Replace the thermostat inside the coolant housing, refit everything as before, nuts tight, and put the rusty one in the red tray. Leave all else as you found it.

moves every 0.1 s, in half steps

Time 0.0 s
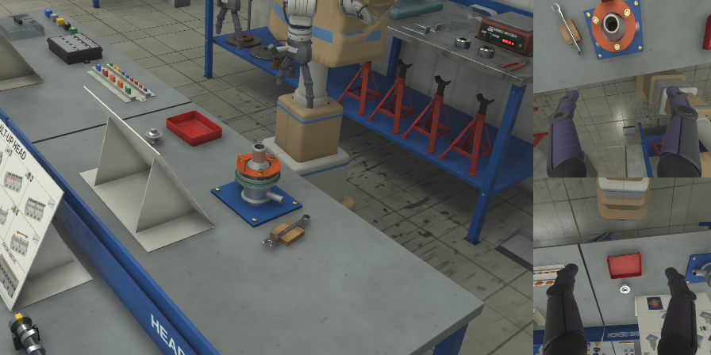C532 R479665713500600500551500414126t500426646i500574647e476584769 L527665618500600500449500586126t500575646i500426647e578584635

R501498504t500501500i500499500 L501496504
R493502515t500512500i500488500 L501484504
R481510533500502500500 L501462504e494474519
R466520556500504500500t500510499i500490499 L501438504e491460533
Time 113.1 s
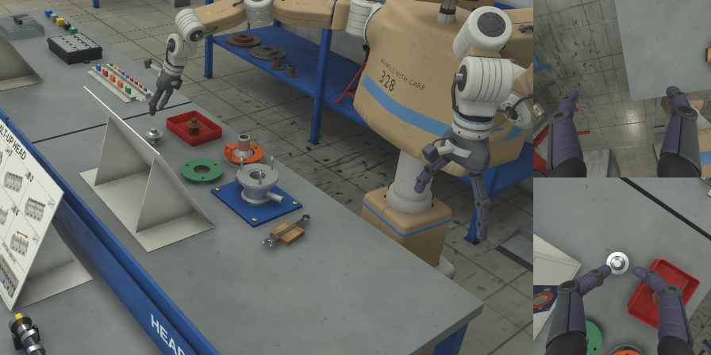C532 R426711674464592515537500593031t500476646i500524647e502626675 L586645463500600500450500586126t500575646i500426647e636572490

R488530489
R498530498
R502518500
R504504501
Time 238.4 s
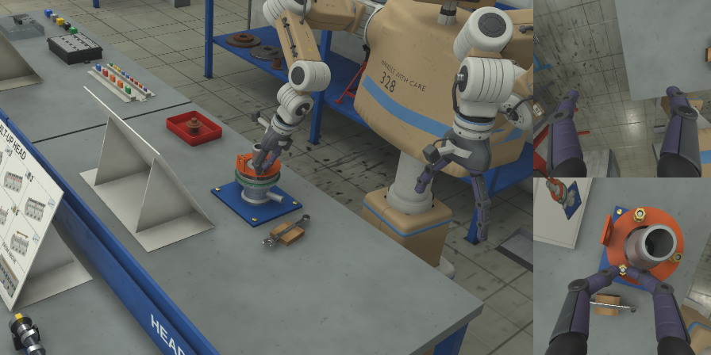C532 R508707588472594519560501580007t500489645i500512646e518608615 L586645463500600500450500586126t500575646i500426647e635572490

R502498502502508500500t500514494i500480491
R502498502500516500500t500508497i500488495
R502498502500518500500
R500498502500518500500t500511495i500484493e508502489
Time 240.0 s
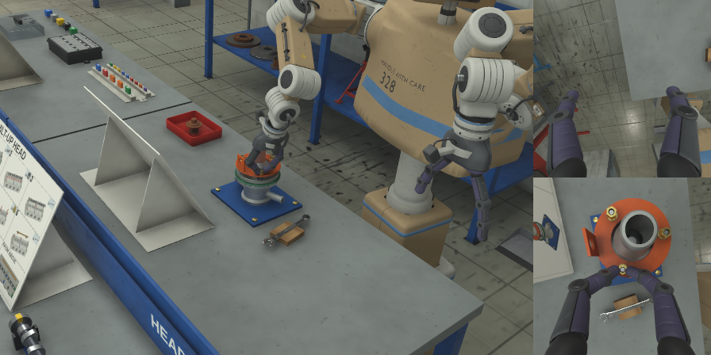C532 R508707588485594531591501542007t500489646i500512646e521612611 L586645463500600500450500586126t500575646i500426647e636572490

R501498504500508500500t500516492i500476487e507496493
R502498502500506500500t500515493i500478489
R502498502500506500500t500513494i500481491
R502498502500508500500t500508497i500488495
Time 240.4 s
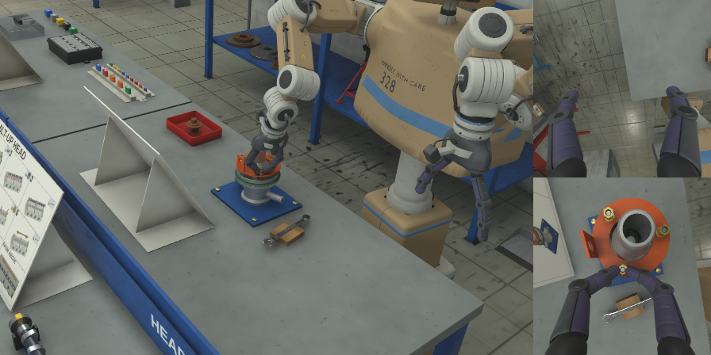C532 R508707588486594532593501537007t500489646i500513646e521611611 L586645463500600500450500586126t500575646i500426647e636572490

R501498504500512500500t500509496i500486494
R501498504498514500500t500511495i500483492
R501500504498512500500t500514494i500480490
R502500502500510500500t500508497i500488495
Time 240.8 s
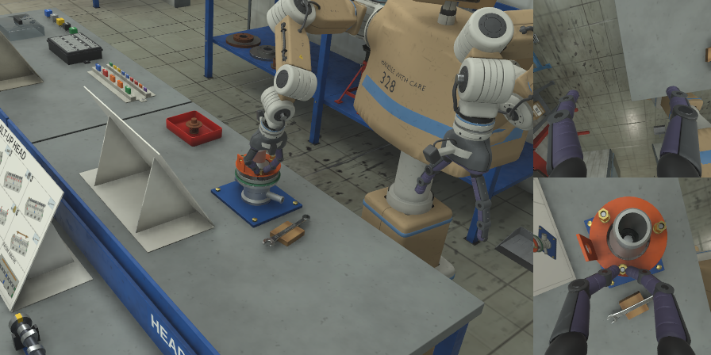C532 R508707588489594532596501529007t500489646i500513646e521612611 L586645463500600500450500586126t500575646i500426647e636572490

R504498503500508500500t500510496i500485494
R504498503500506500500t500512495i500482492
R501500504500506500500t500514493i500480490
R501500504500506500500t500516493i500478489
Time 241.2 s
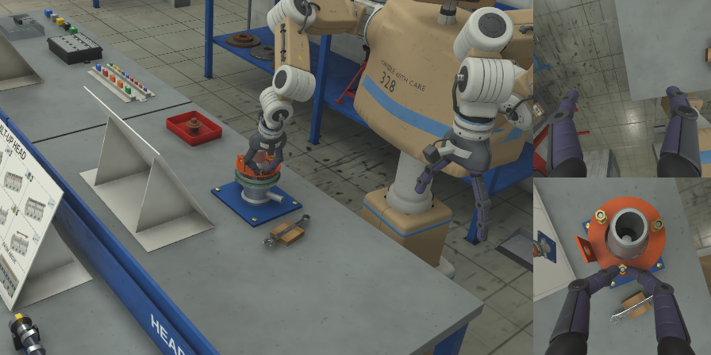C532 R508707588491594533597501524007t500489646i500513646e521612610 L586645463500600500450500586126t500575646i500426647e636572490

Rt500517492i500475487
R504498503t500518491i500473486
hold
Ri500474486
Rt500514494i500480491
Rt500505498i500493497
Rt500499500i500501500
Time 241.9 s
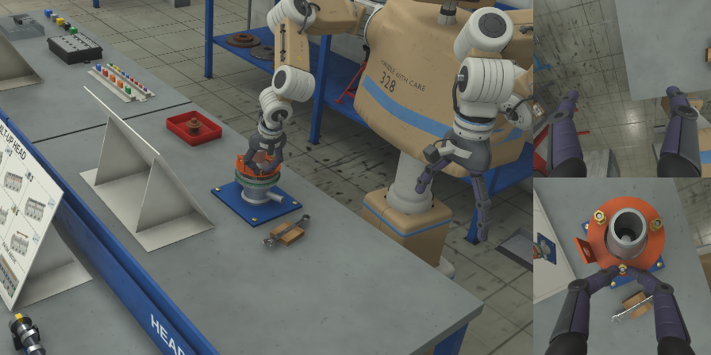C532 R508707588491594533597501523008t500488646i500513646e521613610 L586645463500600500450500586126t500575646i500426647e636572490

Rt500497500i500503500
R501496504t500496500i500504500
hold
R501496504500498500500i500501500
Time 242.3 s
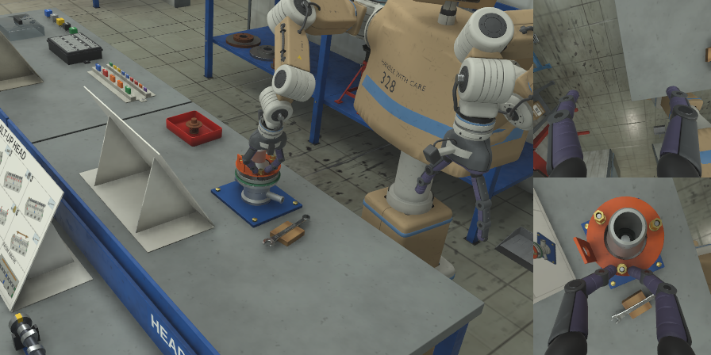C532 R508707588491594533597501523016t500484646i500516646e521612610 L586645463500600500450500586126t500575646i500426647e636572490

R501496504498486498500t500498500i500501500
R503496505496470497500
R505498507495450497500
R504498509495434497500i500501500
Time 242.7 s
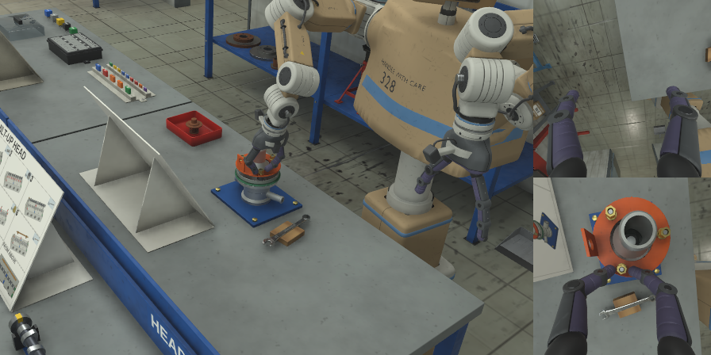C532 R509707588485595527588500548018t500482646i500517646e520610613 L586645463500600500450500586126t500575646i500426647e636572490

R504500509496424499500e497470516
R505500507500416502500
R505500507502420502500
R505500505504430503500
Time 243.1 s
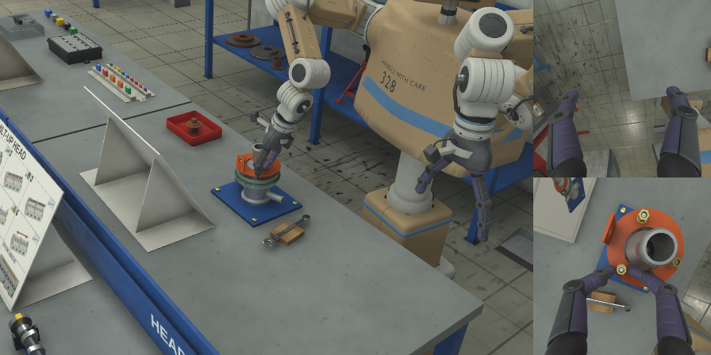C532 R509707588472595515547500588018t500482646i500517646e519604616 L587645463500600500450500586126t500575646i500426647e635572490

R503500505503448505500i500501501
R501500504503466505500
R501500504502484502500
Ri500502501
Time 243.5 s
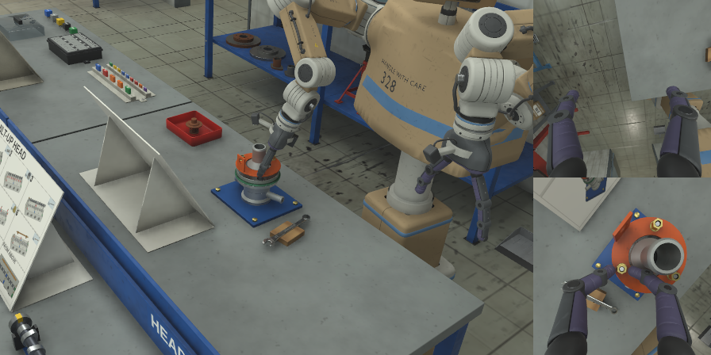C532 R509707588467594510526499596018t500482646i500516646e520602616 L586645463500600500450500586126t500575646i500426647e635572490

hold
Ri500503502
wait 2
R497500505t500505500i500496501
Ri500495500
Rt500505500i500495500
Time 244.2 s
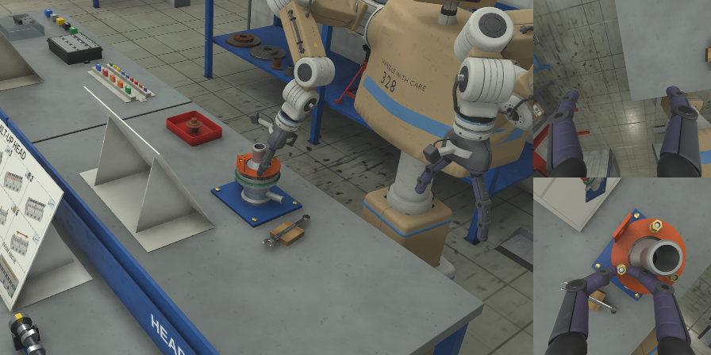C532 R509707589467594510527499596011t500485646i500513647e520602616 L586645463500600500450500586126t500575646i500426647e635572490

Rt500502499i500497499
Rt500509496i500488495
Rt500516492i500477488
R499500504t500521490i500471484
Rt500515493i500479489
R499500504498504500500t500512495i500483492
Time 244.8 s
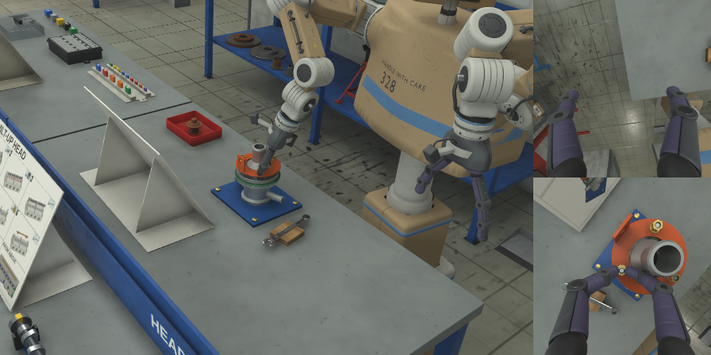C532 R509707589467594510527499596007t500487645i500511645e520602616 L586645463500600500450500586126t500575646i500426647e635572490

R499500504498508500500t500510496i500485494
R500500502498514500500i500486494
R500502502500520500500t500512494i500483492
R500502502500528500500t500514493i500480490
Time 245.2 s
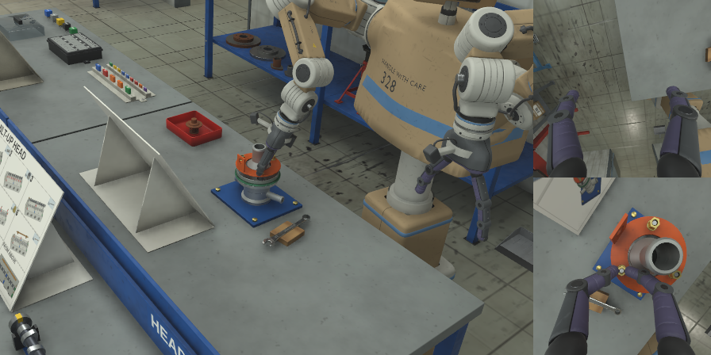C532 R509707589468594512535500593007t500487645i500511645e520603616 L586645463500600500450500586126t500575646i500426647e635572490

R500500502500536500500t500516492i500477488
R500500502500540500500t500518491i500474486
R500500502500540500500t500520490i500471484
R500502502500542500500
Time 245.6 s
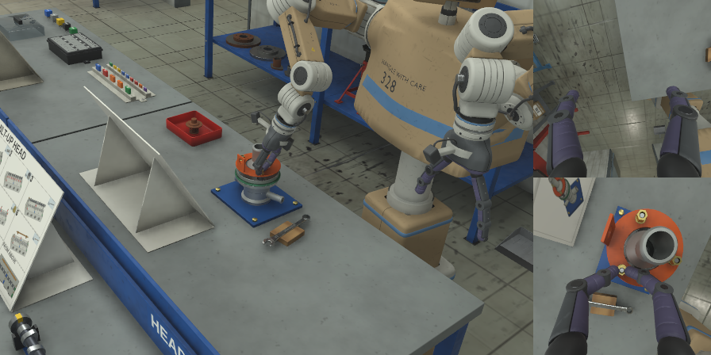C532 R509707588472594520558500581007t500488645i500511645e520605614 L586645463500600500450500586126t500575646i500426647e635572490

R497502504500540500500
R499502504500530500500
R499502504500520500500
R499502504500516500500
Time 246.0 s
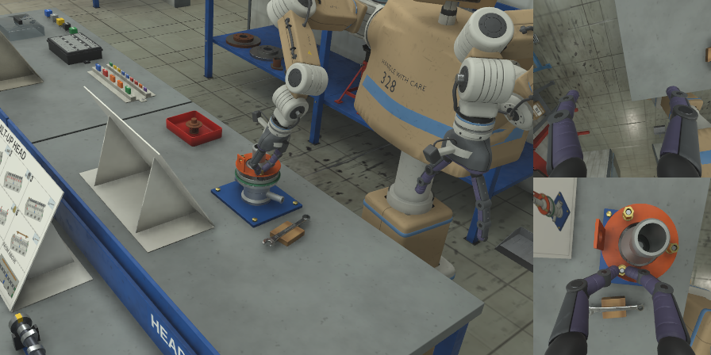C532 R508707588477594526575500567006t500488645i500511645e521608613 L586645463500600500450500586126t500575646i500426647e635572490

R501500504500514500500
R499500504500514500500
R499502504500516500500
R499502504500526500500
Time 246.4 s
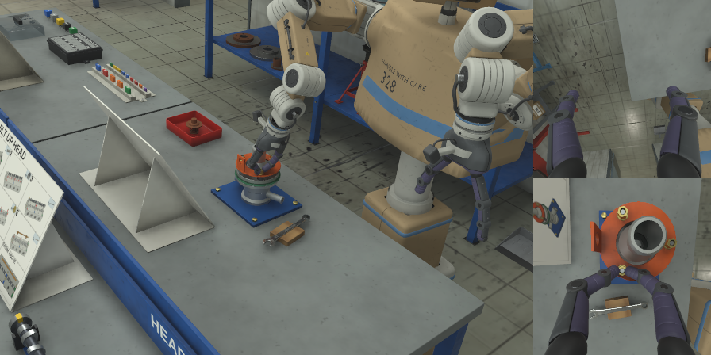C532 R508707588480594528581500559006t500488644i500511645e521609612 L586645463500600500450500586126t500575646i500426647e635572490

R499500504500534500500
R499500504500528500500
R499502504500520500500
R501502504500516500500
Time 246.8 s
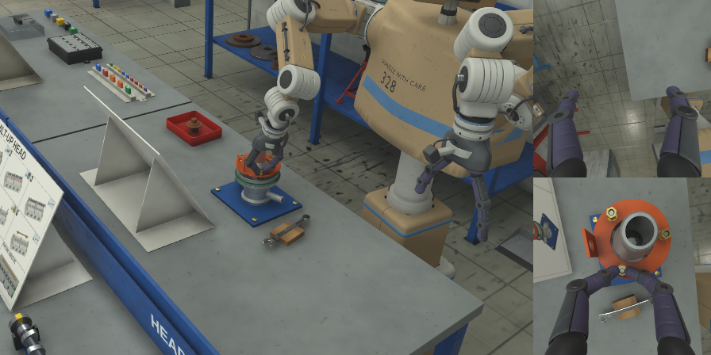C532 R508707588486594531591500542006t500488644i500511645e521611611 L586645463500600500450500586126t500575646i500426647e635572490

R501500504500514500500
R501500504500514500500
R499502504500514500500
R499502504500514502500
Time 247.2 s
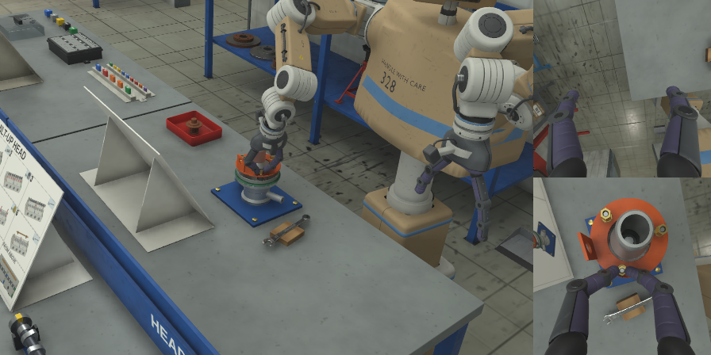C532 R508707588489594532594499534006t500488644i500511645e521612611 L586645463500600500450500586126t500575646i500426647e635572490

R501500504500514502500
R499500504500514500500
R499502504500516500500
R501500504498516500500
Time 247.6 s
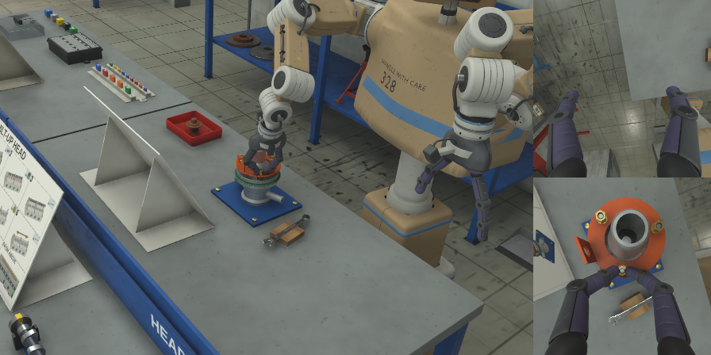C532 R508707588492594534597500525006t500488644i500511645e521613610 L586645463500600500450500586126t500575646i500426647e635572490

R501500504498516500500
R499502504500524500500e508502491
R499502504500532500500
R499500504500524500500
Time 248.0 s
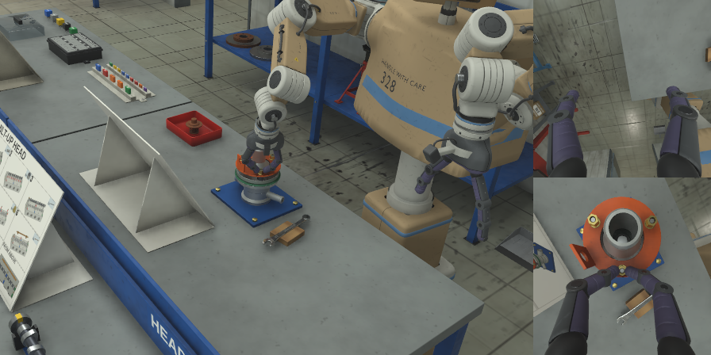C532 R508707588497594534600500509007t500488645i500511645e521614610 L587645463500600500450500586126t500575646i500426647e635572490

hold
R501502504500504502500
R501498504500500500500
hold
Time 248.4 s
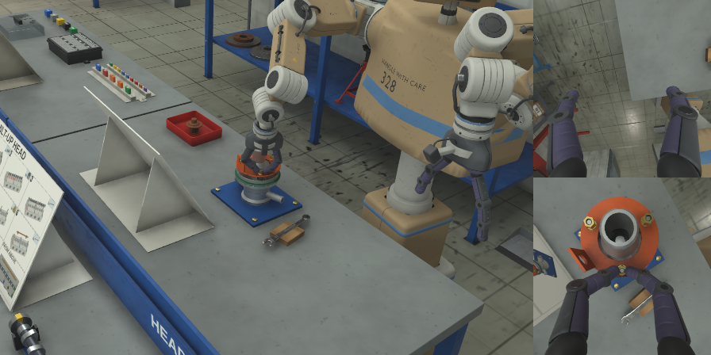C532 R508707588499594534600500505007t500488645i500511646e521614610 L586645463500600500450500586126t500575646i500426647e635572490

Rt500518491i500470482
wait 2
R501496504t500514494i500477488
Rt500505498i500492497
Rt500499500i500501500
R501492504t500497500i500503500
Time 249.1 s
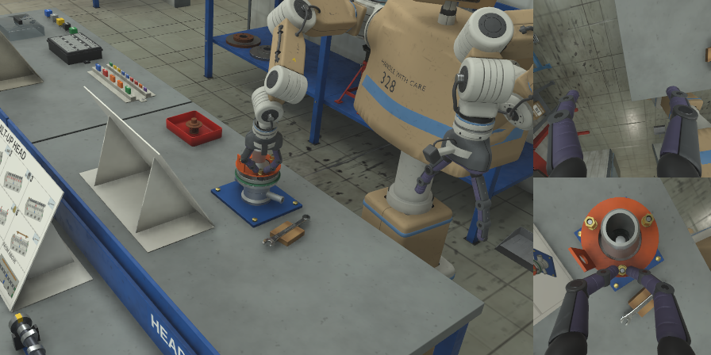C532 R508707588499594534600499505010t500487645i500514646e521614610 L586645463500600500450500586126t500575646i500426647e635572490

R501474504t500495500i500504500
R500452508498500500500t500482501i500518500e504458509
R496436528494500501500t500478501i500524500e486436540
R490428551488500500500t500482500i500519500e466428577
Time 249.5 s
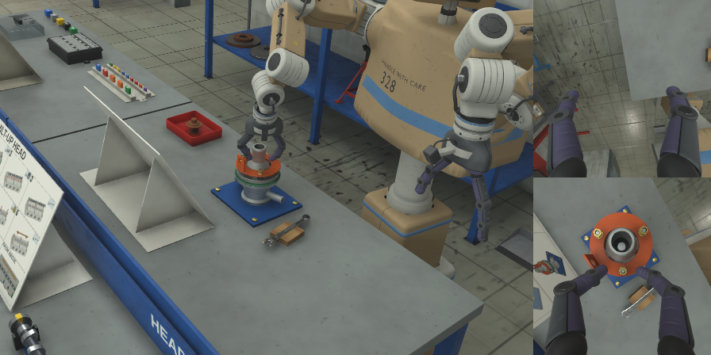C532 R507697591498595531600500505048t500467646i500532647e520606614 L587645462500600500450500586126t500575646i500426647e636572490

R480432578482500498500t500491500e450436616
R475440595478500498500e448446645
R473444603476500497500e459456659
R476446599476500497500
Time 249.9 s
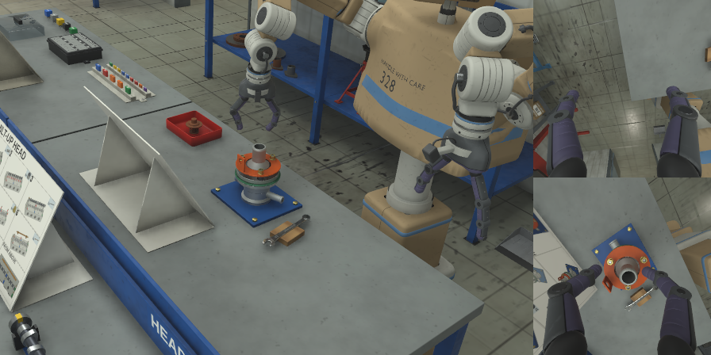C532 R501685610499599515600500506059t500462646i500538646e510593644 L586645463500600500450500586126t500575646i500426647e636572490

R479448594478500498500
R481452586480500498500
R484462570484500499500
R488476547490500498500
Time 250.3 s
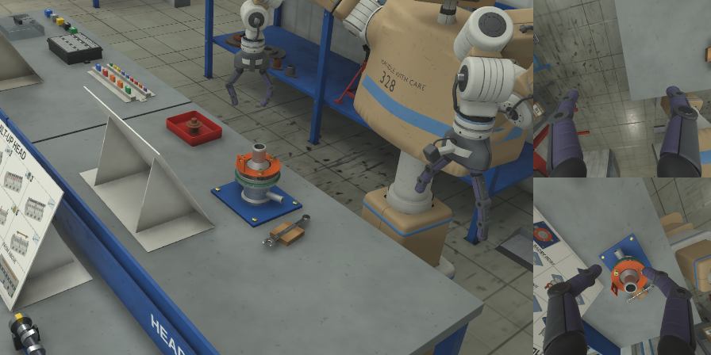C532 R498676625499600501600501506059t500462646i500538646e511591673 L586645463500600500450500586126t500575646i500426647e636572490

R495486524
R500494508
hold
hold
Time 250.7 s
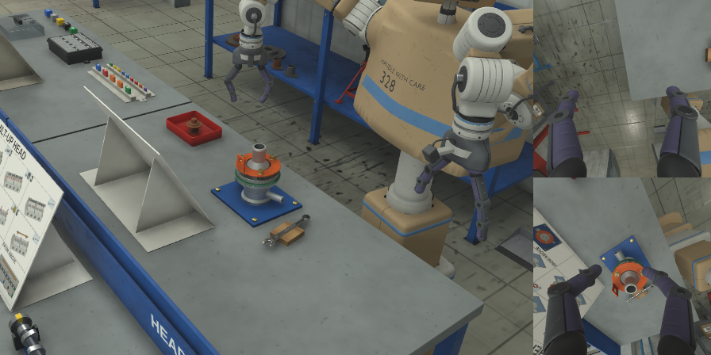C532 R497675627500600500600500506059t500462646i500538646e512591677 L586645463500600500450500586126t500575646i500426647e635572490

hold
hold
R502476500t500512500i500488500
R500458498498494500500
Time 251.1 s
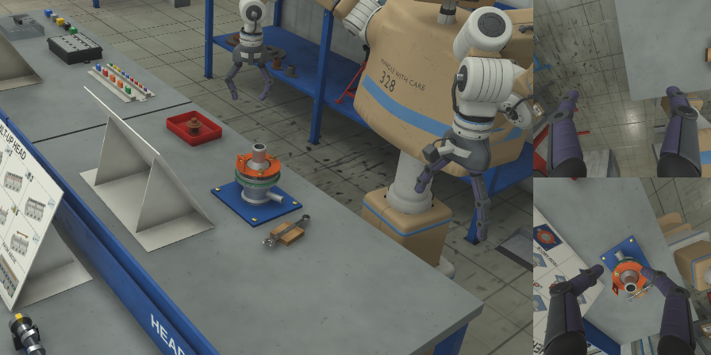C532 R497672627500600500600500506048t500468646i500533646e512590677 L586645463500600500450500586126t500575646i500426647e635572490

R498474487497476495500t500512500i500488500
R499508475494458489500t500511500i500488500e491502472
R497542463491438484500t500504499i500495499e480518457
R495564456488424481500t500511496i500485495e473532450
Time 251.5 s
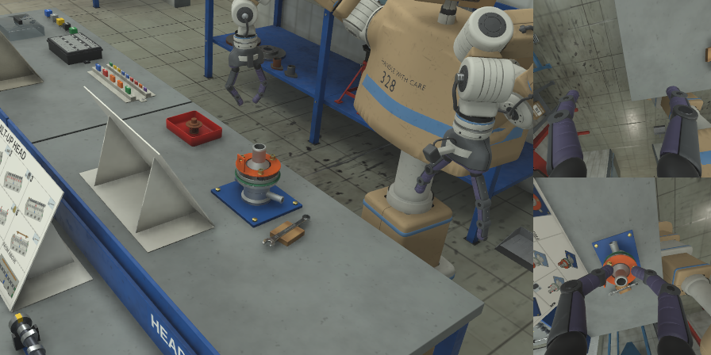C532 R496676621510599497591492540025t500479645i500521646e511590673 L586645463500600500450500586126t500575646i500426647e635572490

R492576451482414480500t500502499i500497499e464552444
R494580450477412481500t500509498i500488497e465564442
R494578450473414484500t500498502i500503503e469570443
R497574454472422486500t500503500i500494499e477566440
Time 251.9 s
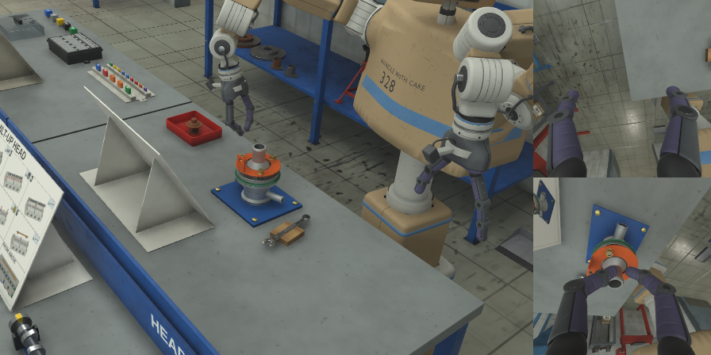C532 R495693610527596493549492587012t500485645i500513645e504602661 L586645463500600500450500586126t500575646i500426647e636572490

R499570465476442489500t500496502i500505502e483562452
R500568480483462494500e487562465
R500554492490484498500e492546480
R500538500i500503501
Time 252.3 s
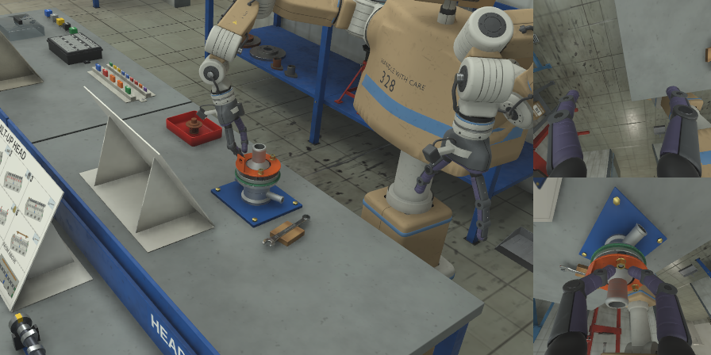C532 R495706605534594491527500596018t500482646i500517646e502613653 L586645463500600500450500586126t500575646i500426647e636572490

R502520502
R502506502500500502500
hold
hold
Rt500504501i500496501
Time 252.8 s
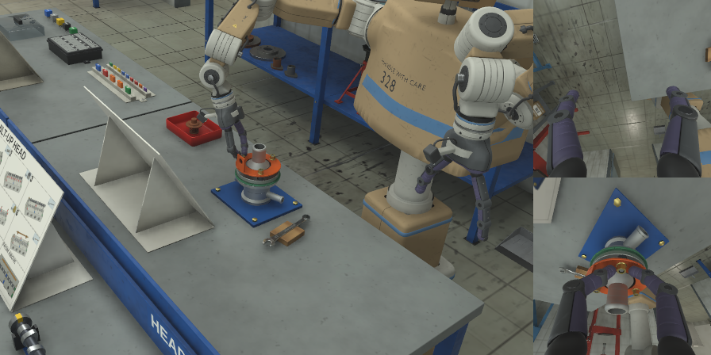C532 R495707605533594491527500596018t500483645i500517646e501615653 L586645463500600500450500586126t500575646i500426647e636572490

R500500502
Rt500504500i500495500
Rt500505500i500494500
Rt500506498i500492497
Rt500513494i500480491
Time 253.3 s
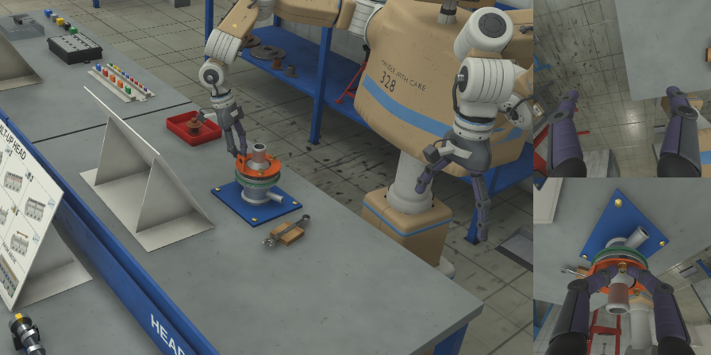C532 R494707605533594490527500596010t500487647i500513647e501615653 L586645463500600500450500586126t500575646i500426647e635572490

Rt500520489i500471483
Rt500518491i500473486
R501502504502504500500t500518491
R501502504502508500500t500519491i500472485
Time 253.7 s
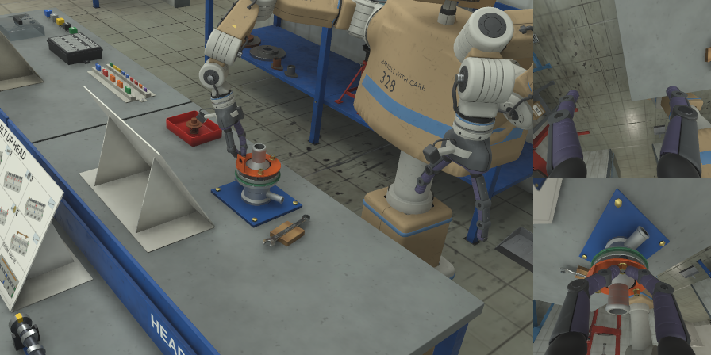C532 R494707605533594490528500596007t500489645i500512646e501615653 L586645463500600500450500586126t500575646i500426647e636572490

R501502504500514500500
R501502504500518500500
R501502504500516500500
R501502504502512500500
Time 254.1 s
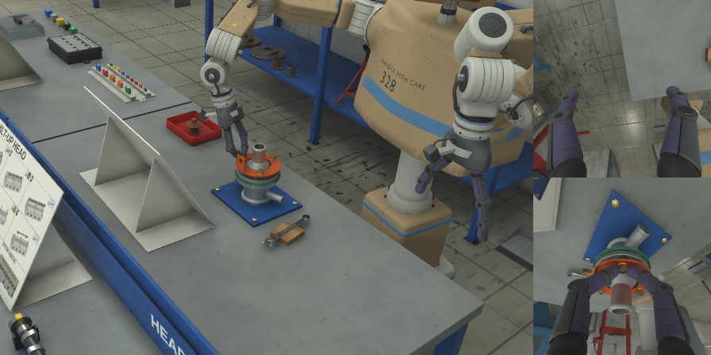C532 R494707605532594487537500593007t500489645i500512646e501616656 L586645463500600500450500586126t500575646i500426647e635572490

R501502504502510500500
R501502504500508500500
R502498502500498500500
hold
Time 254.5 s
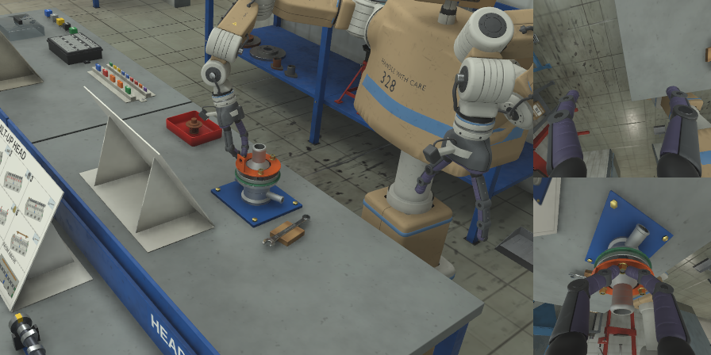C532 R494707605532594486539500592007t500489645i500512646e501616657 L586645463500600500450500586126t500575646i500426647e635572490

R502498502500498500500
R502498502
hold
Rt500510496i500485494
R502496502t500501500i500499500
Rt500498500i500502500
